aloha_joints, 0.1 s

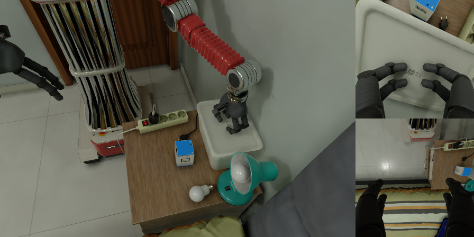R joints 73 23 -64 91 70 -106 -29, 537 -89 417, 0 0 -100, 0 100 0, 126, tips 18 -74 147, 18 74 147, -18 74 147, -18 -74 147. L joints 38 18 11 52 9 -89 -1, 556 473 151, 0 0 -100, -95 -31 0, 28, tips 18 22 131, 18 -22 131, -18 -22 131, -18 22 131. Torso joints 402. Camera 976 181 816, -58 14 -80, 23 97 1
[0.666, 0.321, 0.189, 0.903, 0.154, -1.552, -0.022, 0.22, 0.018, 0.022, 0.131, 0.018, -0.022, 0.131, -0.018, -0.022, 0.131, -0.018, 0.022, 0.131, 1.271, 0.393, -1.125, 1.588, 1.218, -1.855, -0.505, 1.00, 0.018, -0.074, 0.147, 0.018, 0.074, 0.147, -0.018, 0.074, 0.147, -0.018, -0.074, 0.147, 0.402]

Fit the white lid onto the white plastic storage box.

[0.673, 0.320, 0.188, 0.852, 0.155, -1.504, -0.029, 0.22, 0.018, 0.022, 0.131, 0.018, -0.022, 0.131, -0.018, -0.022, 0.131, -0.018, 0.022, 0.131, 1.271, 0.391, -1.126, 1.583, 1.218, -1.855, -0.507, 1.00, 0.018, -0.074, 0.147, 0.018, 0.074, 0.147, -0.018, 0.074, 0.147, -0.018, -0.074, 0.147, 0.402]
